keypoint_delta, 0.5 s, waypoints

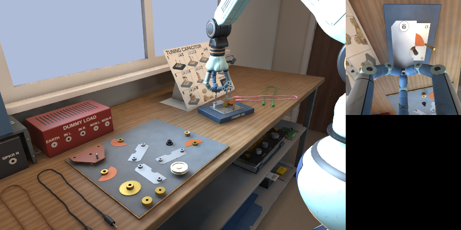R 175 323 981, 0 100 0, 3 0 -100, 9, tips 0 -12 131, 12 6 131, -11 6 132. Base. Camera 1234, -1 40 91, 100 3 0

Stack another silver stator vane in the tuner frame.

R500513499500501491500501509t500507495i488494490m512493490 B500500500
